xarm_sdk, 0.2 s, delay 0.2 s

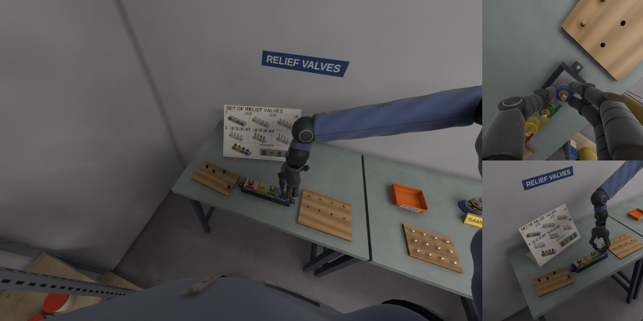R 589 -148 79, 0 0 -100, -92 -39 -1, 19, tips 0 -22 177, 15 20 177, -15 20 178. Base. Camera 134 4 822, 63 8 -77, 12 -99 0
arm.set_servo_cartesian([589.0, -147.9, 79.5, -179.6, 0.1, -67.0])
arm.set_gripper_position(108)
arm.move_thumb(0.0, -22.0, 177.0)
arm.move_index(15.2, 19.7, 177.5)
arm.move_middle(-15.2, 20.0, 178.0)
base.move(0.0, 0.0, 0.0)

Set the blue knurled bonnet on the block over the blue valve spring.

arm.set_servo_cartesian([588.4, -150.1, 80.2, -179.7, 0.2, -112.8])
arm.set_gripper_position(26)
arm.move_thumb(0.0, -12.3, 173.4)
arm.move_index(15.2, 14.2, 175.5)
arm.move_middle(-15.2, 13.0, 176.0)
base.move(-0.1, 0.0, 0.0)
